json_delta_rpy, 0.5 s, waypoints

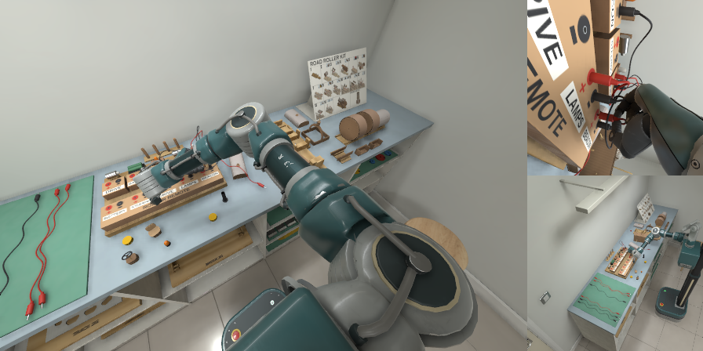R 623 -124 885, -4 -83 -55, 100 -6 1, 0, tips 16 42 105, 19 51 107, 6 45 63, -10 43 56, -22 42 51. Base. Head -36 52. Camera 112 -47 1398, 51 -36 -78, -58 -81 0

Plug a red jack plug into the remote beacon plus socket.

{"arm": {"position": {"x": -1.3, "y": 1.9, "z": -15.9}, "rotation": {"roll": -0.2, "pitch": 1.0, "yaw": 0.3}, "thumb": {"thumb_x": 5.6, "thumb_y": 22.1, "thumb_z": -16.1}, "index": {"index_x": 5.0, "index_y": -21.6, "index_z": -17.4}, "middle": {"middle_x": 0.0, "middle_y": -0.7, "middle_z": 0.7}, "ring": {"ring_x": -0.3, "ring_y": -0.5, "ring_z": 0.2}, "little": {"little_x": 0.4, "little_y": 0.0, "little_z": -0.1}}, "head": {"pan": -0.1, "tilt": 0.1}}
